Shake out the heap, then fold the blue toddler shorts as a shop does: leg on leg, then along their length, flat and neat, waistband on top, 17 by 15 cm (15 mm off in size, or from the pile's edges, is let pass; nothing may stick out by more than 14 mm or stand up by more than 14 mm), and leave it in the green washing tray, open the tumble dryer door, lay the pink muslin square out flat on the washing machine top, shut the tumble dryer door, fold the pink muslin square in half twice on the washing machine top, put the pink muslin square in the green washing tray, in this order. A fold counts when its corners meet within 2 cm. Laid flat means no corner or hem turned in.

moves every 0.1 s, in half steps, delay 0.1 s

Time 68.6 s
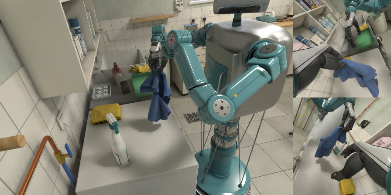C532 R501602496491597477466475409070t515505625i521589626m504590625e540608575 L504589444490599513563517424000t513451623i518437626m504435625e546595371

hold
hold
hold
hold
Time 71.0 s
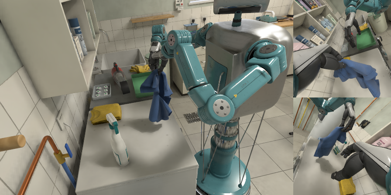C532 R501602496491597477466475409070t515505625i521589626m504590625e540608575 L504589444490599513563517424000t513451623i518437626m504435625e546595371

hold
hold
hold
hold
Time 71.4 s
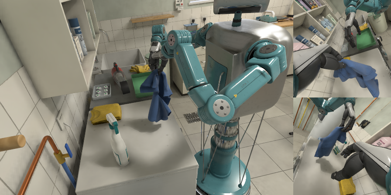C532 R501602496491597477466475409070t515505625i521589626m504590625e540608575 L504589444490599513563517424000t513451623i518437626m504435625e546595371

hold
hold
hold
hold
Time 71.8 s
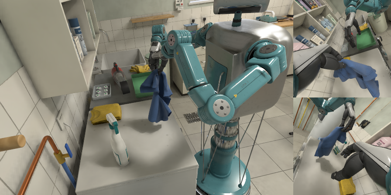C532 R501602496491597477466475409070t515505625i521589626m504590625e540608575 L504589444490599513563517424000t513451623i518437626m504435625e546595371

hold
hold
hold
hold
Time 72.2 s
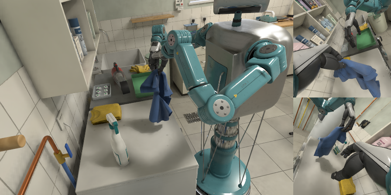C532 R501602496491597477466475409070t515505625i521589626m504590625e540608575 L504589444490599513563517424000t513451623i518437626m504435625e546595371

hold
hold
hold
hold
hold
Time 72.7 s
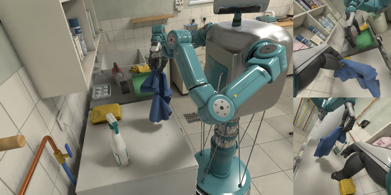C532 R501602496491597477466475409070t515505625i521589626m504590625e540608575 L504589444490599513563517424000t513451623i518437626m504435625e546595371

hold
hold
hold
hold
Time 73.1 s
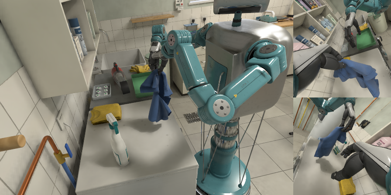C532 R501602496491597477466475409070t515505625i521589626m504590625e540608575 L504589444490599513563517424000t513451623i518437626m504435625e546595371

hold
hold
hold
hold
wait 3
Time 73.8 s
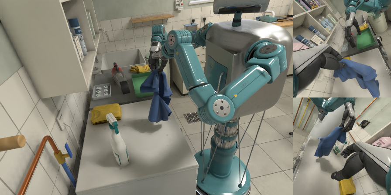C532 R501602496491597477466475409070t515505625i521589626m504590625e540608575 L504589444490599513563517424000t513451623i518437626m504435625e546595371

hold
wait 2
R509500491501498504500
R518502481505496507500
R530504470510494511500
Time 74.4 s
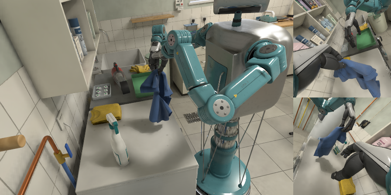C532 R502602495489597477467475409070t515505625i521589626m504590625e539609575 L504589444490599513563516424000t513451623i518437626m504435625e546595371

R539506460512490513500
R546506451514488516500
R549506447517486520500
R549506445519486522500
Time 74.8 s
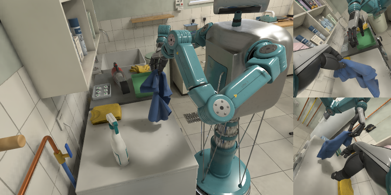C532 R510603487480597485476481405070t515505625i521589626m504590625e533608569 L504590444490599513563516424000t513451623i518437626m504435625e546595371

R547508445519486520500
R541508448517486520500
R536508451517486520500
R528508450517486520500
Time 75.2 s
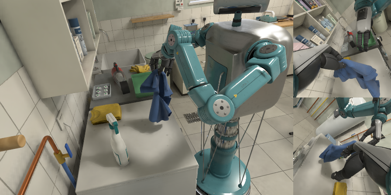C532 R518605476467594496488491401070t515505625i521589626m504590625e524605555 L504590444490599513563516424000t513451623i518437626m504435625e546595371

R519510447515486518500
R516512437510488515500
R515512429504492514500
R514514425500492514500
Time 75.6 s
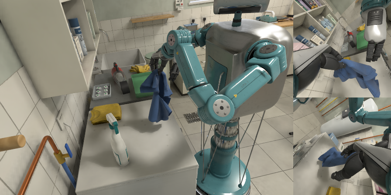C532 R522607464455589501498500400070t515505625i521589626m504590625e519603540 L504589444490599513563516424000t513451623i518437626m504435625e546595371

R510520428500492512500
R497536446499494510500
R482550468499496508500
R470556486 L500500502
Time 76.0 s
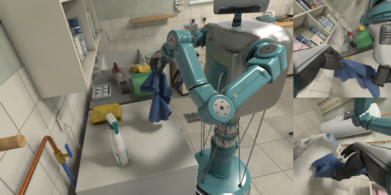C532 R522612451448585499502500400070t515505625i521589626m504590625e520606532 L504589444490599513563517424000t513451623i518437626m504435625e546595371

R467550492498498500500
R473538496
R481526496
R490514499
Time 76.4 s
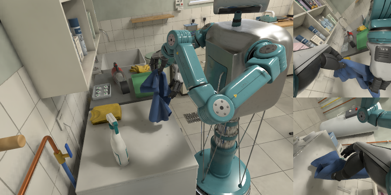C532 R516622449447585498503500400070t515505625i521589626m504590625e522610537 L504590444490599513563517424000t513451623i518437626m504435625e546595371

hold
hold
hold
hold
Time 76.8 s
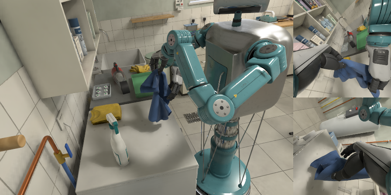C532 R515623449447585498503499400070t515505625i521589626m504590625e523610537 L504590444490599513563517424000t513451623i518437626m504435625e546595371

hold
Rt500501500m500498500
Rt500504500i500496500m500495500
hold
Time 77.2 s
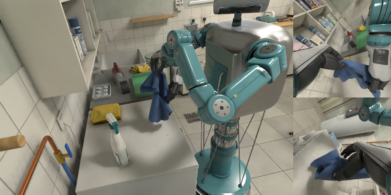C532 R516623449447585498503499400069t515505625i521589626m504589625e523610537 L504590444490599513563517424000t513451623i518437626m504435625e546595371

Rt500504500i500496500m500495500
Rt500504500i500496500m500495500
Ri500496500m500495500
Rt500504500i500496500m500495500
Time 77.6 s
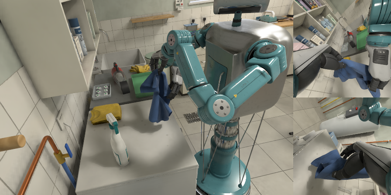C532 R516623449447585498503499400058t515510625i521584626m504582625e523610537 L504590444490599513563517424000t513451623i518437626m504435625e546595371

Rt500504500i500495500m500495500
Rt500504500i500495500m500495500
Rt500504500i500495500m500495500
Rt500504500i500495500m500495500
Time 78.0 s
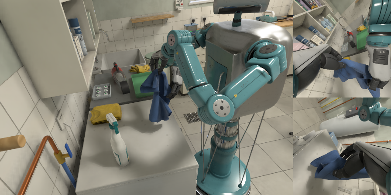C532 R516623449447585498503499400048t516514625i521578626m504576625e523610537 L504590444490599513563517424000t513451623i518437626m504435625e546595371

Rt500504500i500494500m500495500
Rt500504500i500494500m500495500
Rt499505500i500494500m500495500
Rt499505500i500494500m500495500
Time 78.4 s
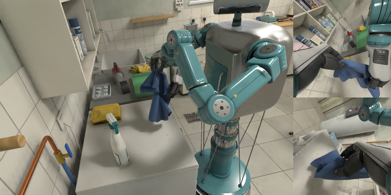C532 R516623449447585498503499400038t516518625i521571626m504570625e523610537 L504590444490599513563517424000t513451623i518437626m504435625e546595371

Rt500505500i500494500m500495500
Rt500505500i500494500m500494500
Rt500505500i500494500m500494500
Rt500506500i500494500m500494500
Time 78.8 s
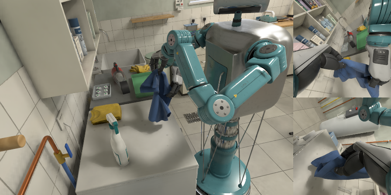C532 R516623449447585498503499400025t515524625i521564626m504564626e523610537 L504590444490599513563517424000t513451623i518437626m504435625e546595371

Rt500506500i500494500m500494500
Rt500506500i500493500m500494500
Rt500506500i500493500m500494500
Rt500506500i500493500m500494500
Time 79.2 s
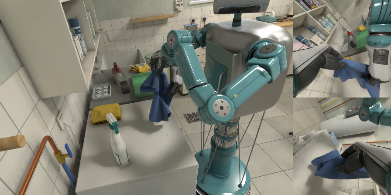C532 R516623449447585498503499400012t515530625i521557626m504557626e523610537 L504590444490599513563517424000t513451623i518437626m504435625e546595371

Rt500506500i500493499m500494500
Rt500506499i500492498m500494499
Rt500507499m500494499
Rt500508499
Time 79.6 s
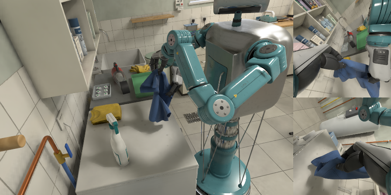C532 R516623449447585498503499400001t515535625i521551626m504551626e523610537 L504590444490599513563517424000t513451623i518437626m504435625e546595371

Rt501512496i499492497m501496498
Rt502525491i498483493m501492496
Rt504536483i496476488m501487493
Rm501487493
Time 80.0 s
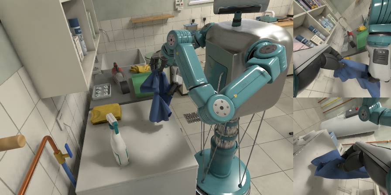C532 R516623449447585498503499400000t514536625i520550625m504549626e523610537 L504590444490599513563517424000t513451623i518437626m504435625e546595371

Ri499476488
hold
hold
hold
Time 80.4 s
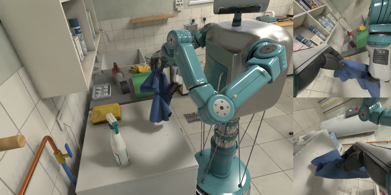C532 R515623449447585498503499400000t515536625i521550625m504549626e523610537 L504590444490599513563517424000t513451623i518437626m504435625e546595371

hold
hold
hold
hold
hold
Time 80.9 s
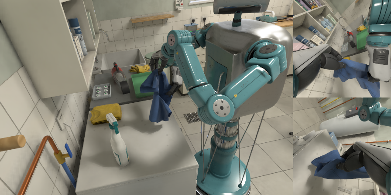C532 R516623449447585498503499400000t515536625i521550625m504549626e523610537 L504590444490599513563517424000t513451623i518437626m504435625e546595371

hold
hold
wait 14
R497498506
R496494517501498496500
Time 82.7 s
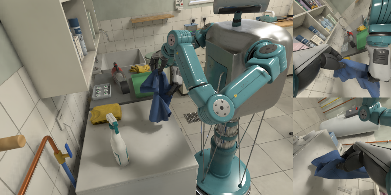C532 R515623450447585498503499400000t515536625i521550625m504549626e523610538 L504590444490599513563517424000t513451623i518437626m504435625e546595371

R494488527501496494500 L498498500
R491484536501496492500
R488480544500494488500
R486476548502494486500 L498500500
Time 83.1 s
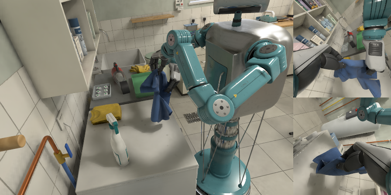C532 R514620457453588497506500400000t515536625i521550625m504549626e522607545 L504589444490599513563517424000t513451623i518437626m504435625e546595371

R482472549502494486500
R482470545502494486500 L498500498
R482466543502492486500 L498500498
R479462539502492484500 L496500499500498500500
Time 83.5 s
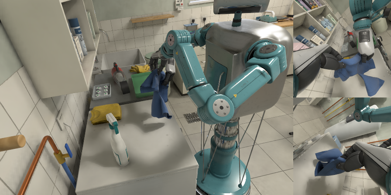C532 R511614466462592496511500401000t515536625i521550625m504549626e523602555 L504589444490599513563517424000t513451623i518437626m504435625e546595371

R477458535498492482500 L496500501500494500500
R474456532493492479500 L498500498500490500500
R472454528491492479500 L498500498500488500500
R467454525491494481500 L498500498500488502500
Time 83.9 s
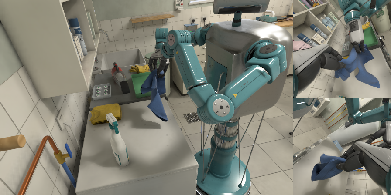C532 R506604473476597490517494402000t515536625i521550625m504549626e523597559 L503589443489599512568517428000t513451623i518437626m504435625e546595371

R466454519491494481500 L498498498500488502500
R466454515492494483500 L499500496500490500500
R469458510494494485500 L497500496500490500500
R473464508494496487500 L497500496500492500500
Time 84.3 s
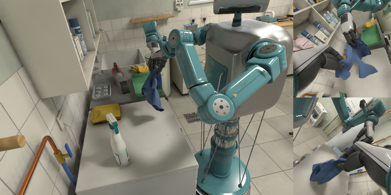C532 R499595476489598484520486403000t515536625i521550625m504549626e521593558 L502590443488599512573517434000t513451623i518437626m504435625e546595371

R480472505497496490500 L500498498500494500500
R486480502497498494500 L500500498500496500500
R492490503
R496496503500502498500
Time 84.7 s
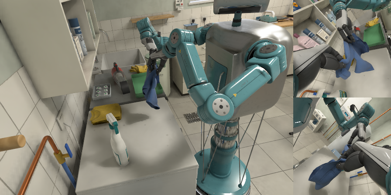C532 R497591476495598481522483404000t515536625i521550625m504549626e519591556 L502589443487598512575518436000t513451623i518437626m504435625e546595371

hold
hold
hold
hold
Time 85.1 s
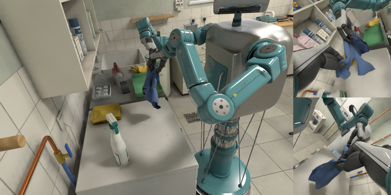C532 R497591476495598481522483404000t515536625i521550625m504549626e519591555 L502589443487598512575518436000t513451623i518437626m504435625e546595371

hold
hold
hold
hold
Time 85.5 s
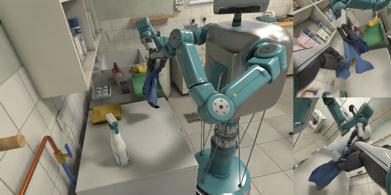C532 R497591476495598481522483404000t515536625i521550625m504549626e519591555 L502589443487598512575518436000t513451623i518437626m504435625e546595371

hold
hold
hold
hold
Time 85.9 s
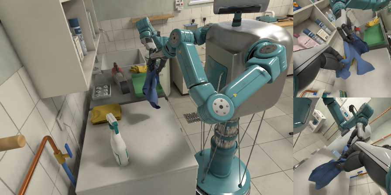C532 R497591476495598481522483404000t515536625i521550625m504549626e519591555 L502589443487598512575518436000t513451623i518437626m504435625e546595371

hold
hold
hold
hold
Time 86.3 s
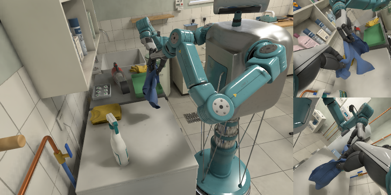C532 R497591476495598481522483404000t515536625i521550625m504549626e519591555 L502589443487598512575518436000t513451623i518437626m504435625e546595371

hold
hold
hold
hold
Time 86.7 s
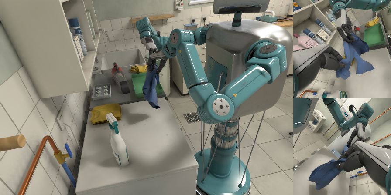C532 R497591476495598481522483404000t515536625i521550625m504549626e519591555 L502589443487598512575518436000t513451623i518437626m504435625e546595371

hold
hold
hold
hold
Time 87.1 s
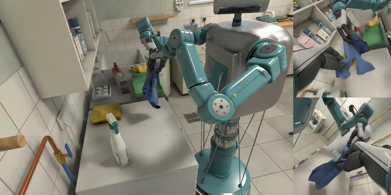C532 R497591476495598481522483404000t515536625i521550625m504549626e519591555 L502589443487598512575518436000t513451623i518437626m504435625e546595371

hold
hold
hold
hold
